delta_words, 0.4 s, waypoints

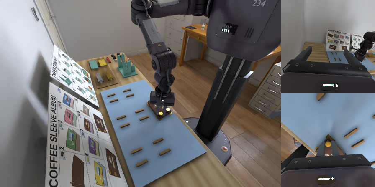R 86 525 471, 0 100 0, -99 0 17, 20. L 366 301 187, -98 7 -16, -17 -14 98, 110. Base. Camera 571, -2 64 77, 100 3 0

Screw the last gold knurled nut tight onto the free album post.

R down 2 cw 47 close 20 L right 0 tipaway 0 B500500500
